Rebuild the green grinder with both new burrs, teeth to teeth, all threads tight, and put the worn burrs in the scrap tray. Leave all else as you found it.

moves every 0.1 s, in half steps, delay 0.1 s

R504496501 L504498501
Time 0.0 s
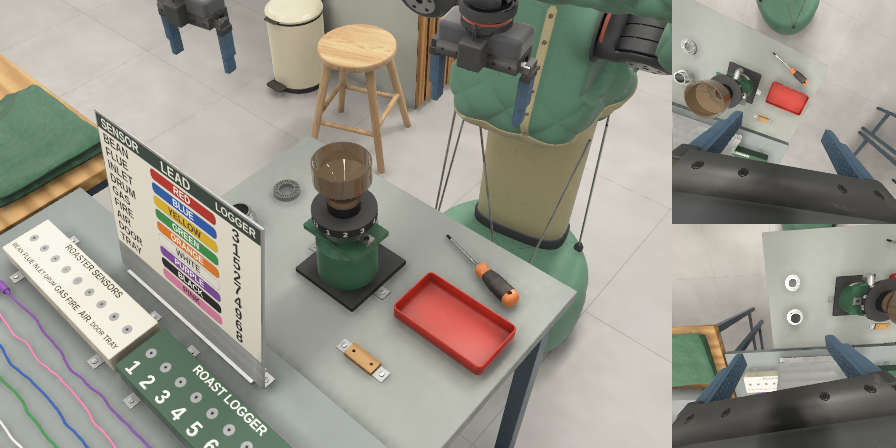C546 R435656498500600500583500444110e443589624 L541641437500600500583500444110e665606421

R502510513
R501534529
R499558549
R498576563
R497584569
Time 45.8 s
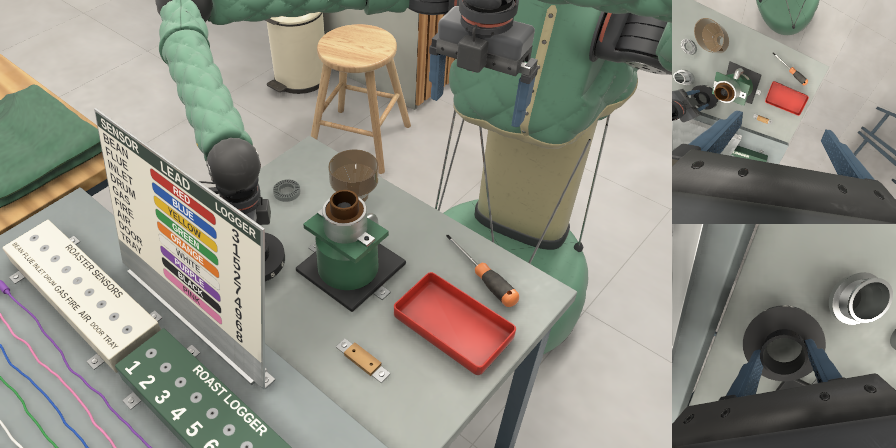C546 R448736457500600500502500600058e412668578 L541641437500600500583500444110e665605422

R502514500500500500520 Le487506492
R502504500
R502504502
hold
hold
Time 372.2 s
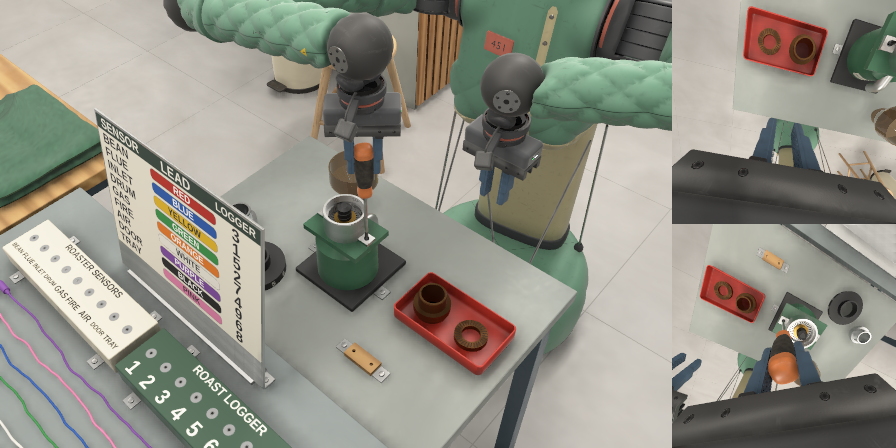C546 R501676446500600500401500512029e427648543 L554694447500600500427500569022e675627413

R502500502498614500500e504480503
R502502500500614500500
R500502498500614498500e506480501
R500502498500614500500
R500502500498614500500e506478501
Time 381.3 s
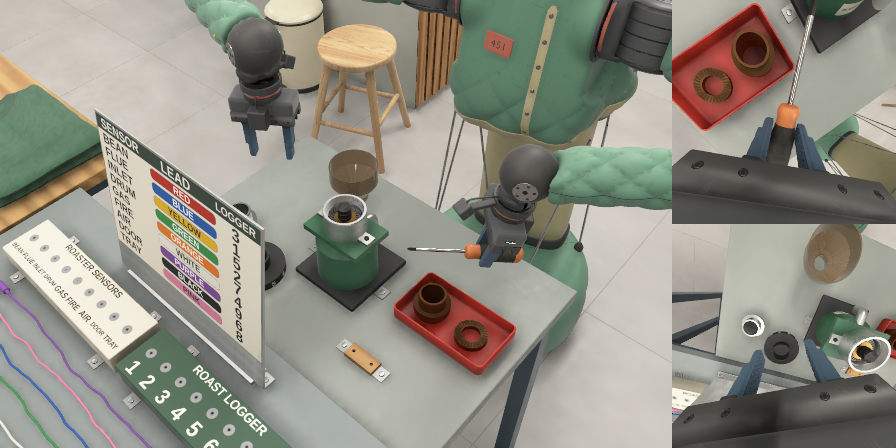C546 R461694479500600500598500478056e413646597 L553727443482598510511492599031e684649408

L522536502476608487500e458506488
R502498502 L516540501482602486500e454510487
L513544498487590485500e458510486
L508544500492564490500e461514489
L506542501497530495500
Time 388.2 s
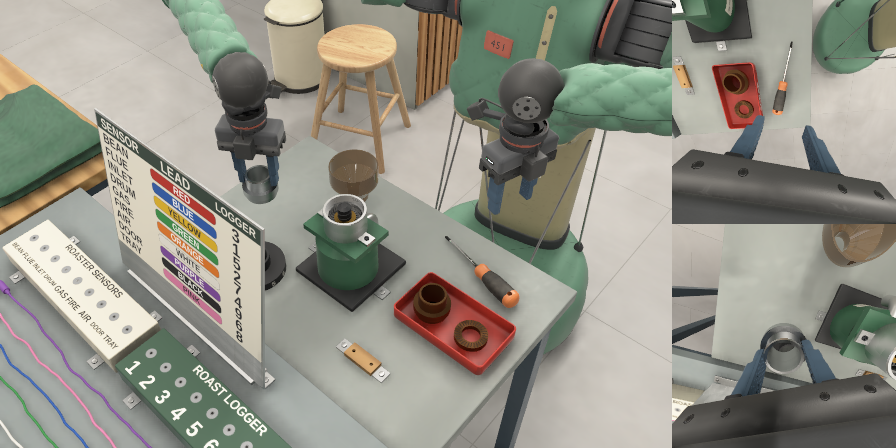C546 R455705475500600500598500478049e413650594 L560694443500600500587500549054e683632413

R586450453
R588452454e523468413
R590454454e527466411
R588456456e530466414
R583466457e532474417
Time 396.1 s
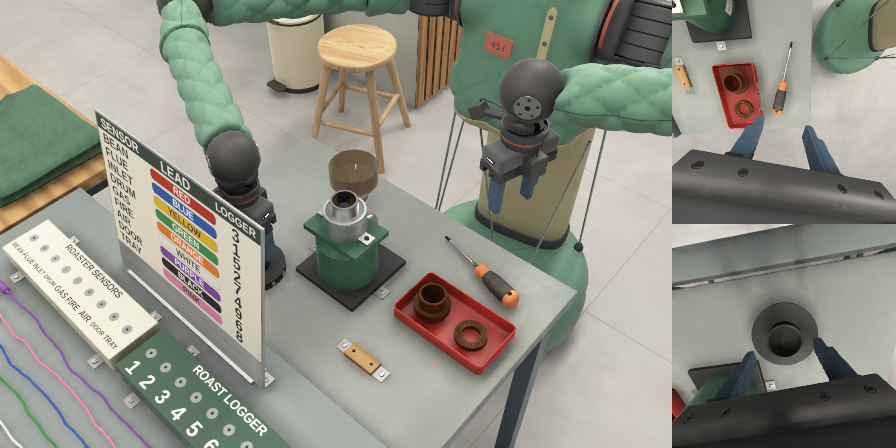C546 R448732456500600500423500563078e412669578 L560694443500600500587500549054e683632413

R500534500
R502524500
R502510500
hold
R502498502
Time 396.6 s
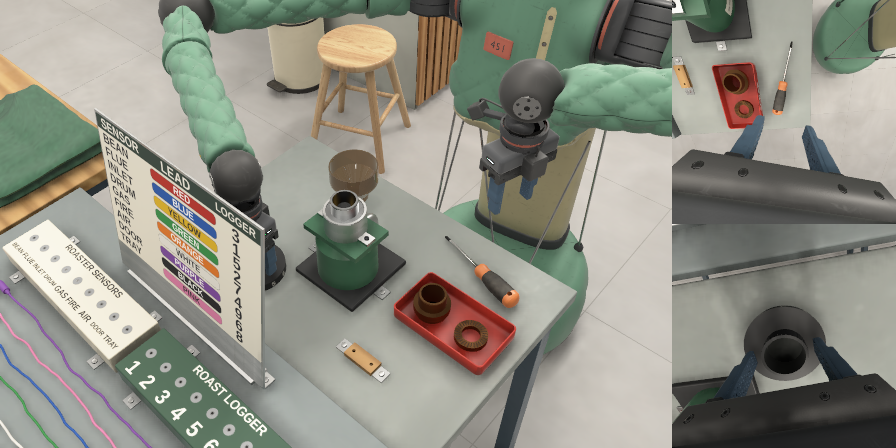C546 R448741456500600500423500563078e412673577 L560694443500600500587500549054e683632413

R502498502498500500460
R502498502500500500460
R500496500500500500460
R502496500500500500490
R502496502500500500490
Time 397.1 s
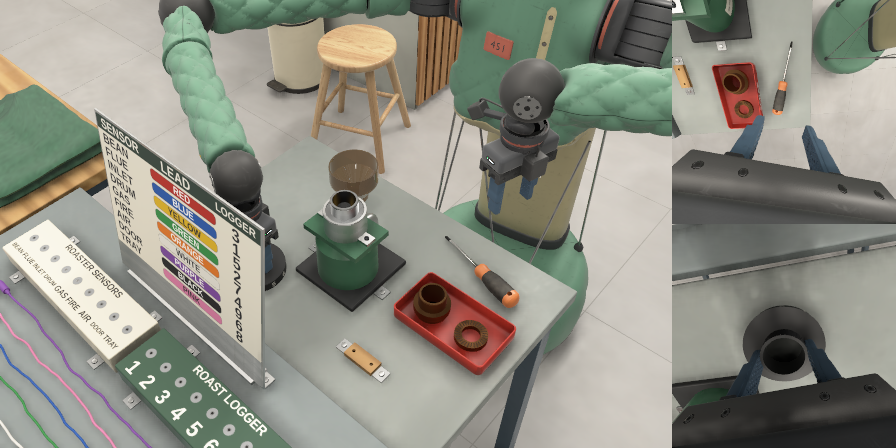C546 R448741456500600500423500563057e412673577 L560694443500600500587500549054e683632413

R502496502500500500490
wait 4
R502472500500498500500e501488492
R502446500500494500500e501478492
R504412501500486500500e504464491
R507398503500478500500e503466493
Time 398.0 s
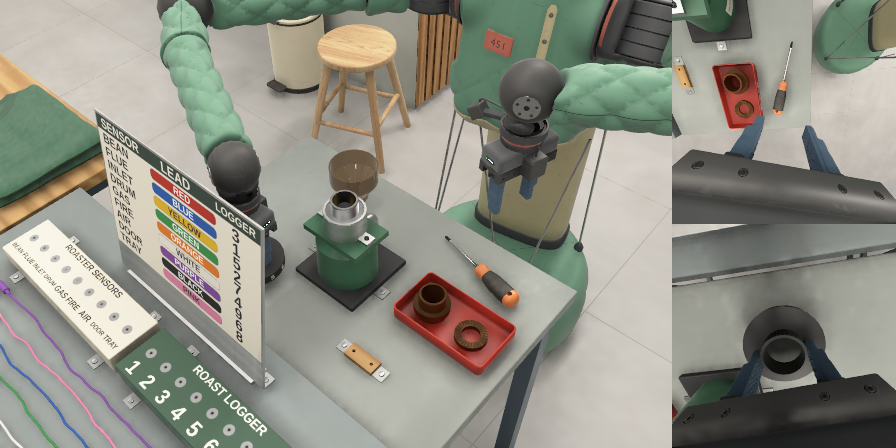C546 R448734456500600500421500561057e412671578 L560694443500600500587500549054e683631413

R514382503500474500500e506460489
R518380499500474500500e507454483
R529386499500472500500
R539390499500472500500
R555402500500474500500
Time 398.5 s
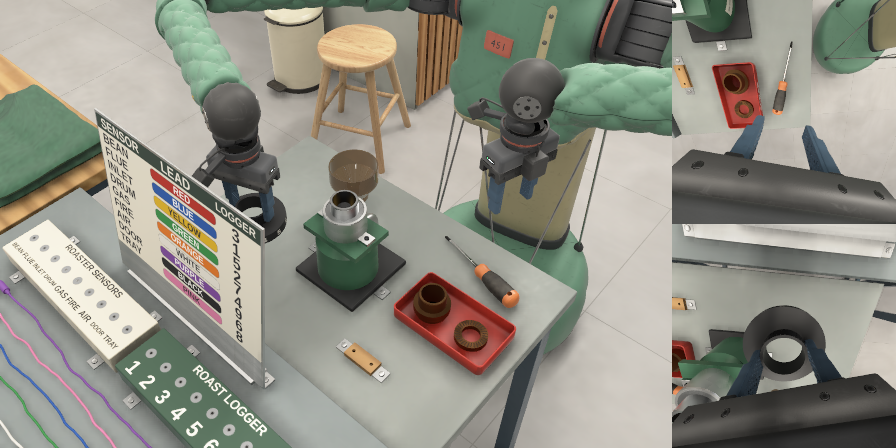C546 R453705456500600499409501540057e413659577 L560694443500600500587500549054e683631413

R572410497500474500500e516462458
R590430497502472500500e520462447
R605448495500472500500e521472441
R613468497500472500500e522484437
R611482496500474500500e522492435
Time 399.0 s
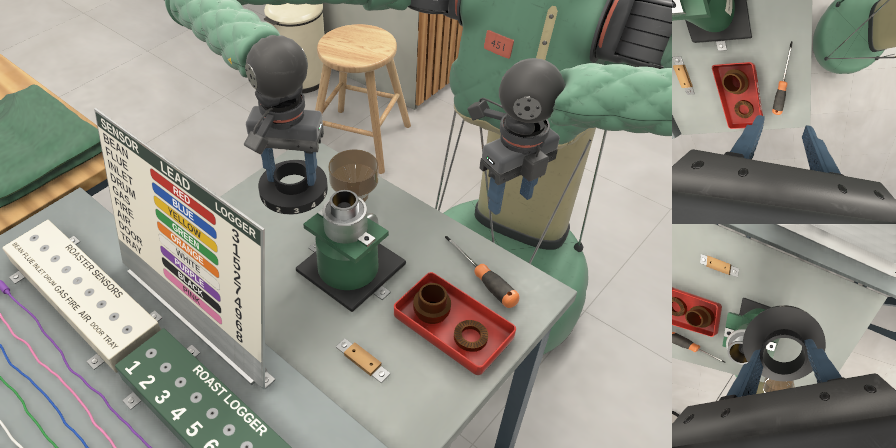C546 R474687455500600499401500517057e417649568 L560694443500600500587500549054e683631413

R596504498500476500500e519502441
R571524499500480500500e513516454
R538540501500488498500e505524472
R514542503e501526486
R500524502
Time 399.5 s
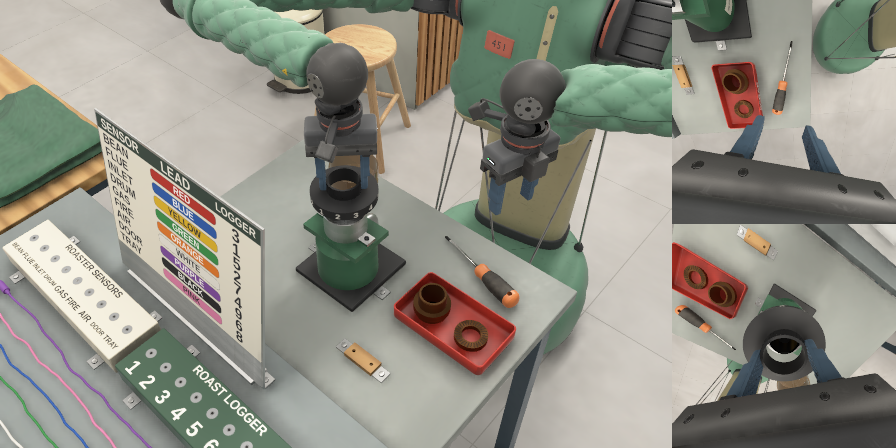C546 R493692454500600500400500500057e421649557 L560694443500600500587500549054e683631413

R499508504
hold
hold
hold
hold
R498496502
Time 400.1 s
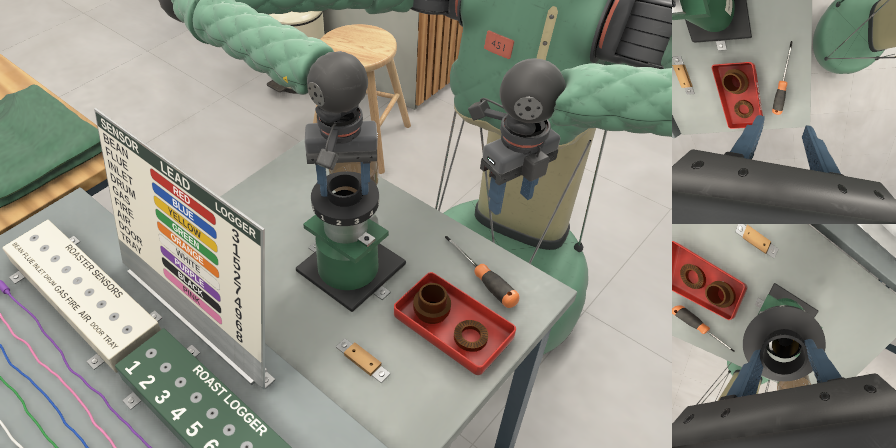C546 R493695454500600500400500500057e420651557 L561694443500600500587500549054e683631413

R497496504
hold
hold
hold
R500508502
R500520502
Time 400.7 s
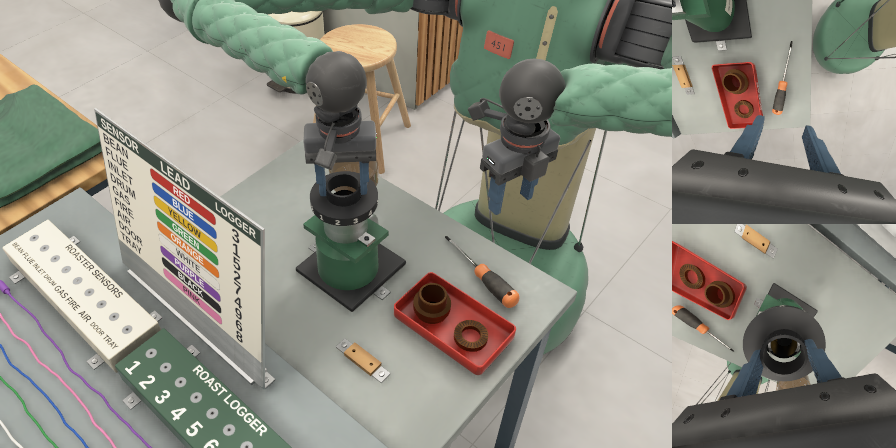C546 R493695454500600500400500500057e420651557 L560694443500600500587500549054e683631413

R500524502
R500520502
R502516502
R502512502
hold
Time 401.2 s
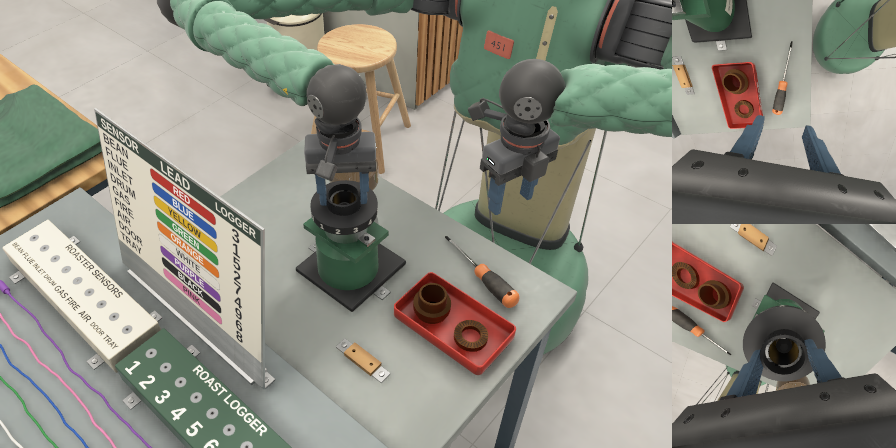C546 R492701454500600500400500500057e420654557 L560694443500600500587500549054e683631413

R500502502
hold
hold
R500502502500544500500e503496494
R500502502500590500500
R500502502500612500500e503490496
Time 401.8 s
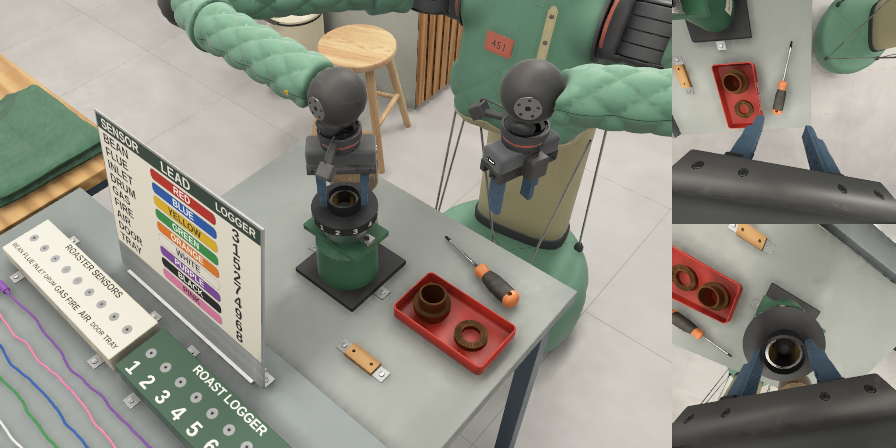C546 R492701454500600500401500511057e420654557 L560694443500600500587500549054e683632413

R500502502500612500500
R502502502500616500500e505486495
R502502502500614500500
R502502502500614500500e505486495
R502502502500612500500
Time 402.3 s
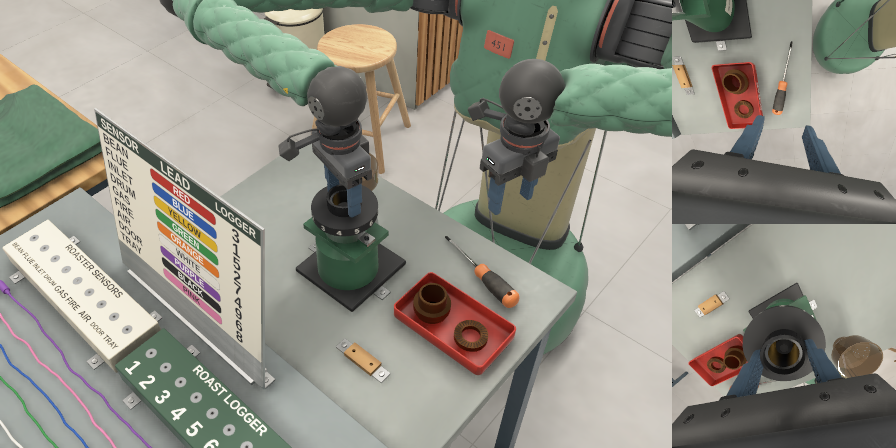C546 R492701454500600500457500590057e420649558 L560694443500600500587500549054e683632413

R502502502500614500500e505486495
R502502500500616500500
R502502500500614500500e505484495
R502502500500614500500
R502502500500614500500e505484497
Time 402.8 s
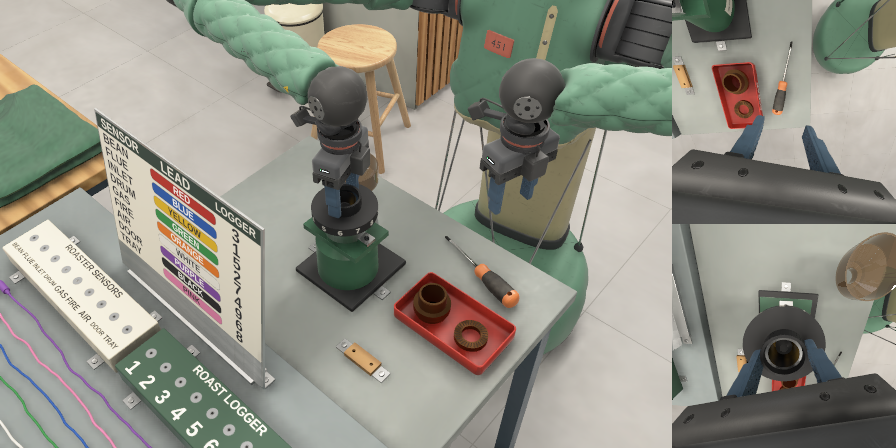C546 R492701454500600500554500584057e421644558 L560694443500600500587500549054e683631413

R502502500498614500500
R500502500498614500500e507482497
R500502500498612500500
R500500500498616500500e509480494
R500500500498616500500
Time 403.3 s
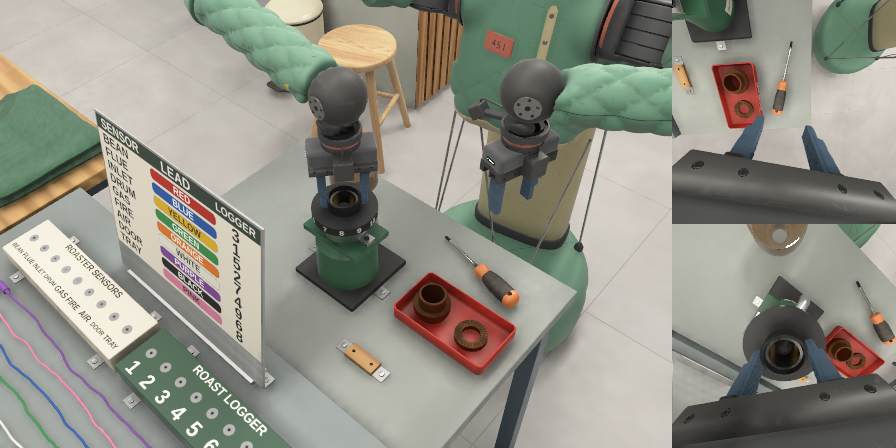C546 R492701454500600500600500499057e423638559 L560694443500600500587500549054e683631413

R500500500498614500500e509478496
R500498500498616500500
R500498500498614500500e511476496
R500498500498616500500
R500498500498618500500e511474496
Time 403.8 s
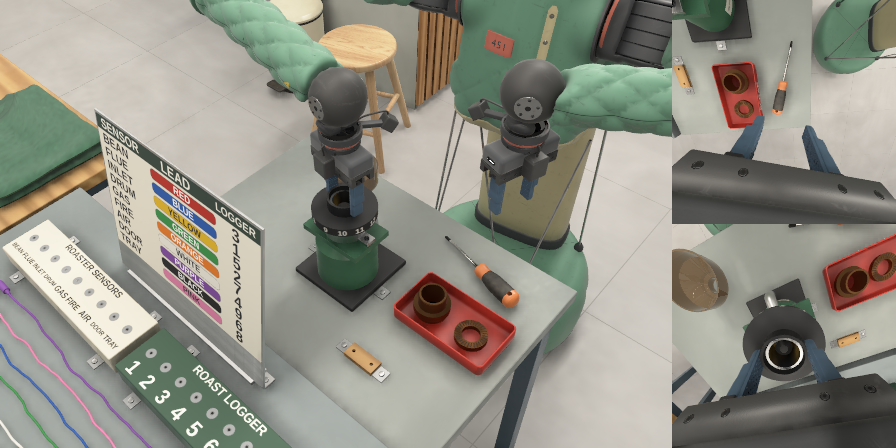C546 R493701454500600500551500414057e425631560 L560694443500600500587500549054e683631413

R500496500498614500500
R500496500498578500500
R500496502498534500500
hold
hold
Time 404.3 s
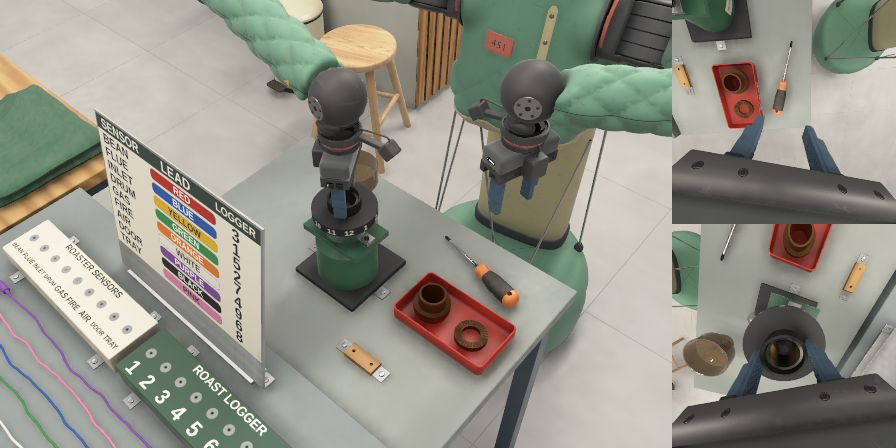C546 R493701454500600500478500402057e427626560 L560694443500600500587500549054e683631413

R500496502498500500512
hold
hold
R500498502
R500498502500496500500
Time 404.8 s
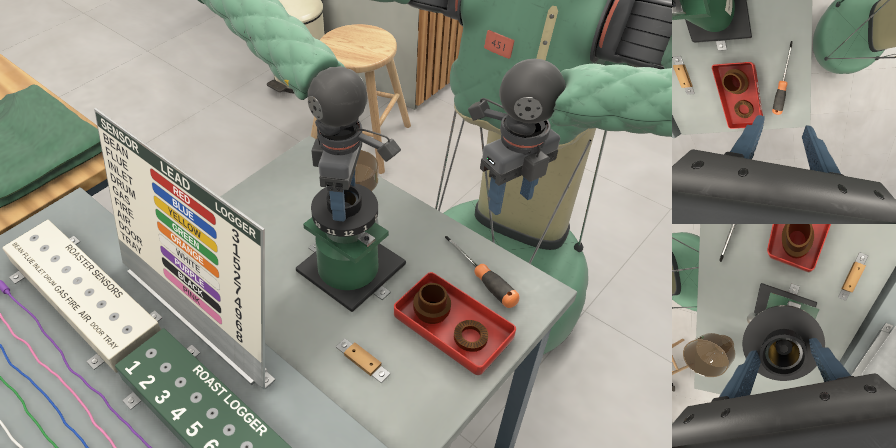C546 R493701454500600500478500402069e427626561 L560694443500600500587500549054e683631413

R500498502500458500500e498514489
R502498502500412500500
R502498502500390502500e490534490
R499500504500386502500
R500498502500386500500e492532490
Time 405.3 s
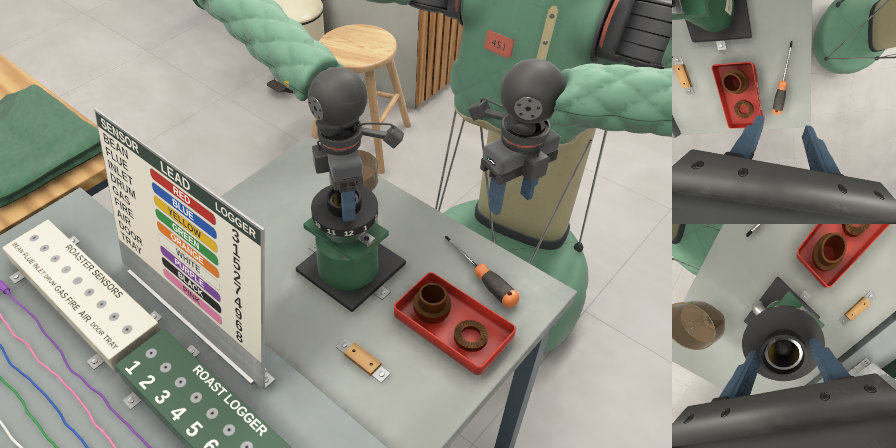C546 R493701454500600500528500404069e425629560 L560694443500600500587500549054e683631413

R500498502500386500500
R500496502500386500500e494530489
R501498504500386500500
R499498504500386500500e494532489
R500498502500386500500
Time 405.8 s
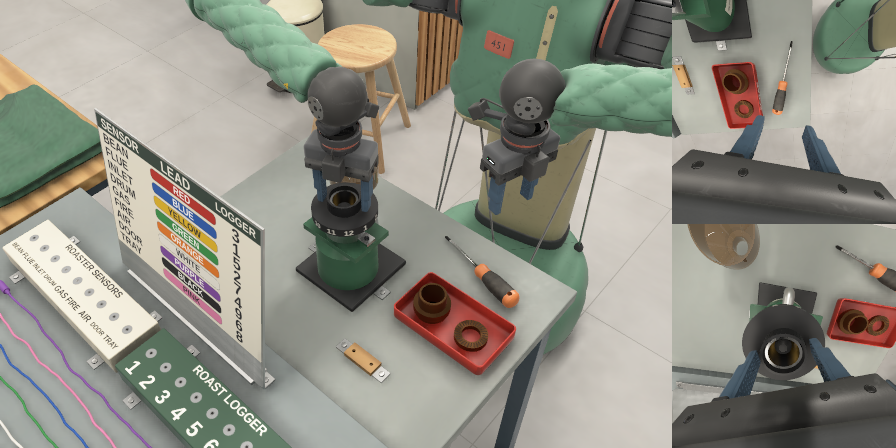C546 R493701454500600500596500474069e423636559 L560694443500600500587500549054e683631413

R500496502500388502500e496528489
R502498502500386502500
R502498502500386500500e496526491
R500498502500388500500
R499498504500384500500e495526493
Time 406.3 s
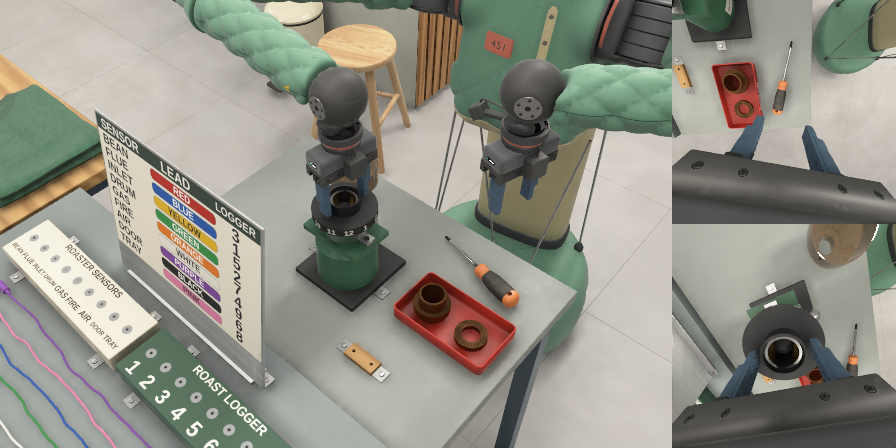C546 R493701454500600500573500568069e422643558 L560694443500600500587500549054e683631413

R500498502500388500500
R500498502500388500500e498526489
R502498502500386502500
R502496502498388502500e497522493
R502498502500386500500
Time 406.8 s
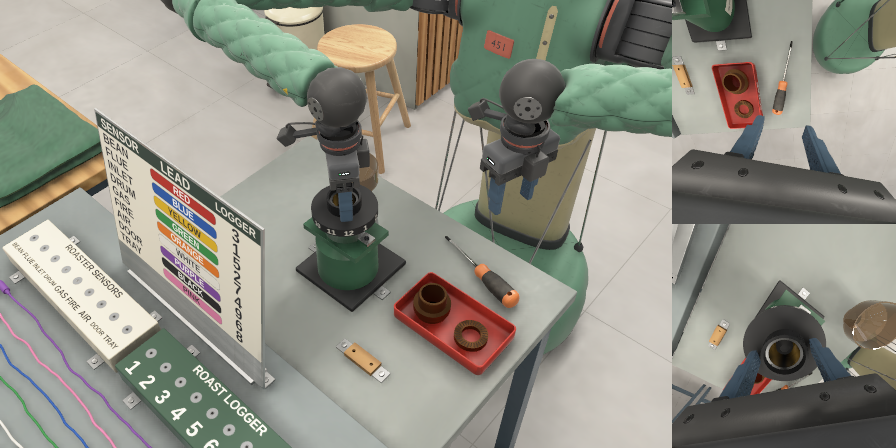C546 R492701454500600500480500598069e421648558 L560694443500600500587500549054e683631413

R499496504500388500500e500520492
R500498502500386500500
R500498502500386500500
R502498502500392500460e500524488
R502498502500422500460
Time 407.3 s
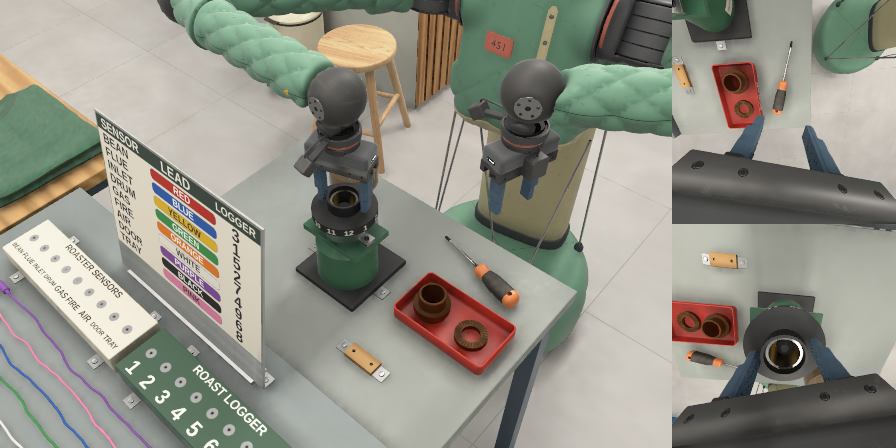C546 R493701454500600500406500534069e420654557 L560694443500600500587500549054e683631413

R502496502498466500460
R501498504500494500490
R501498504500504500490
R502498502500538500490
R502498502500580500500e503492496
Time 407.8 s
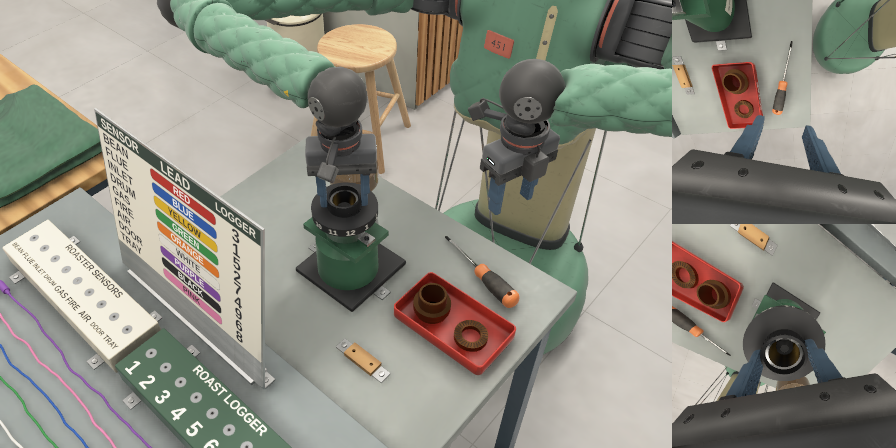C546 R493701454500600500400500500058e420655557 L560694443500600500587500549054e683631413

R502498502500606500500
R502498502500614500500e502486498
R502498502500616500500
R502498502500614500500e502486498
R502498502500614500500
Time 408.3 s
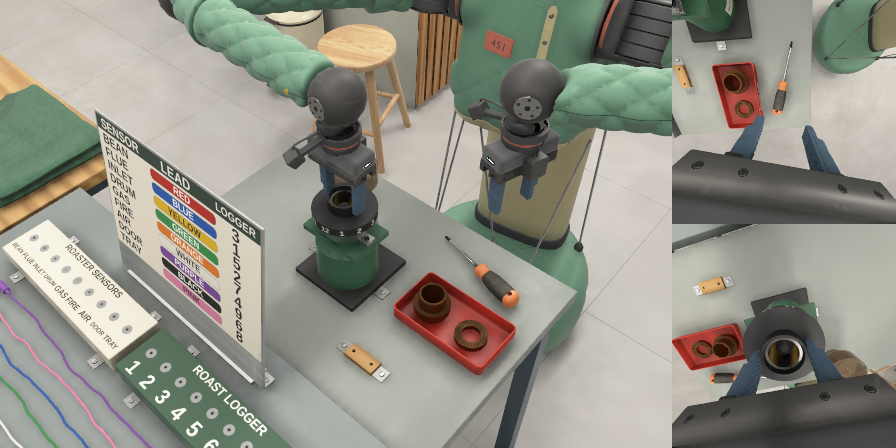C546 R492701454500600500436500577058e420651557 L560694443500600500587500549054e683631413

R502498502500616500500e505484497
R502498502500614500500
R502498502498614500500e504484499
R502498502498614500500
R502498500498612500500e505484497
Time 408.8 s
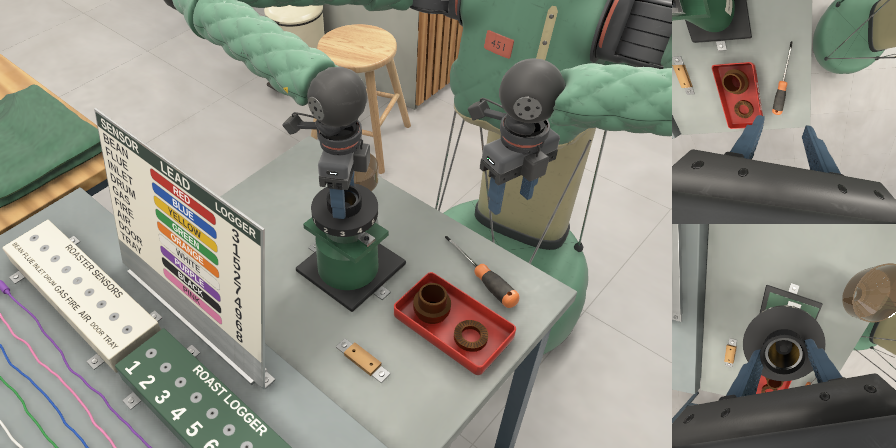C546 R492701454500600500533500594058e421645558 L560694443500600500587500549054e683631413

R502498500498616500500
R502498500498612500500e507482495
R502498500498612500500
R502498500498612500500e507484495
R502498500498612500500
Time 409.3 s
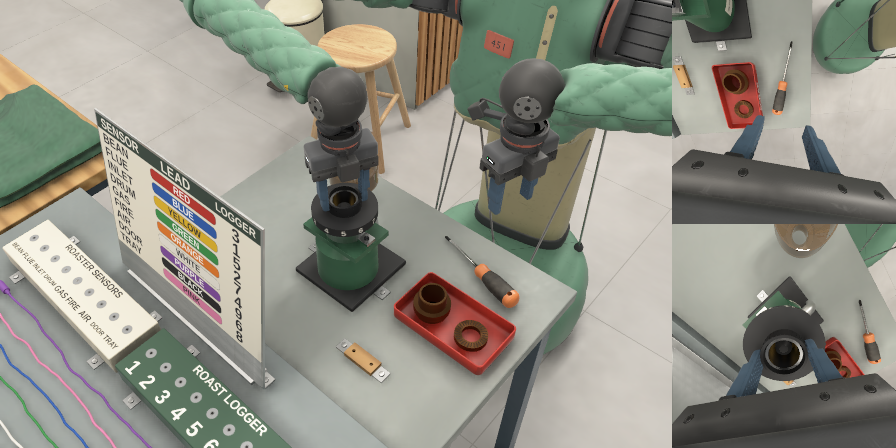C546 R492701454500600500598500522058e422640559 L560694443500600500587500549054e683631413

R500498500498612500500e509480494
R500498500498614500500
R500498500498612500500e509480496
R500498500498614500500
R500498500498614500500e511478494
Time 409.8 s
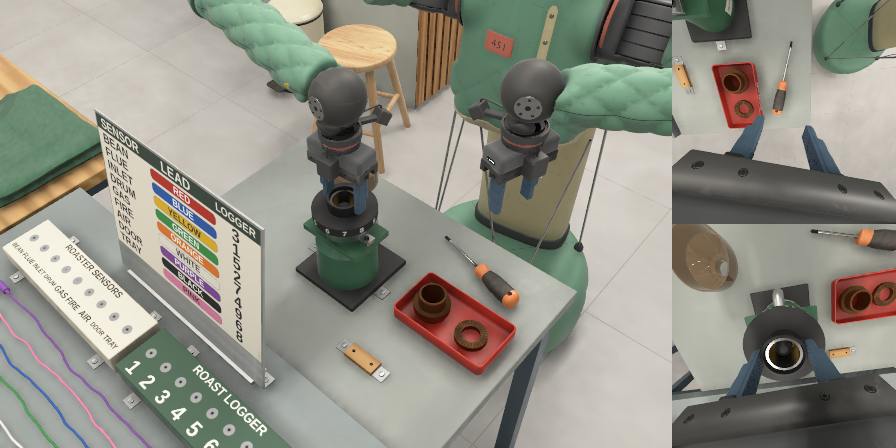C546 R493701454500600500570500428058e424633560 L560694443500600500587500549054e683631413

R500498500498614500500
R500498500500614500500e511476494
R500498502500584500500
R500498502500540500500
hold
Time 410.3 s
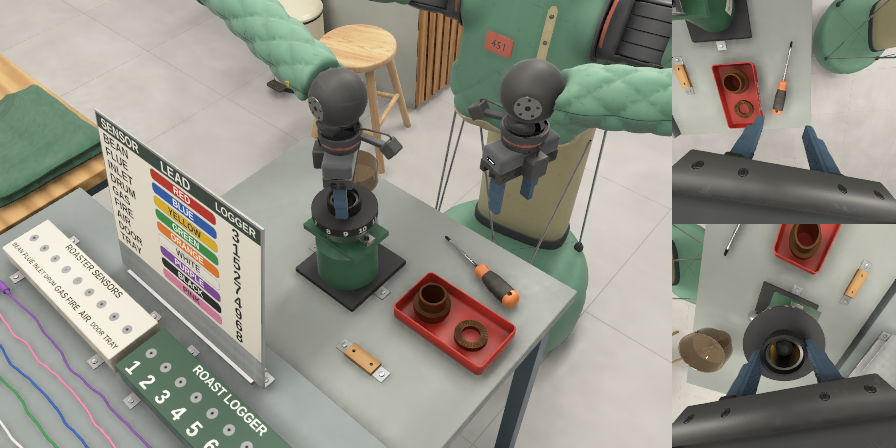C546 R493701454500600500481500402058e427626560 L560694443500600500587500549054e683631413

hold
R500498502500500500511
hold
hold
R500498502
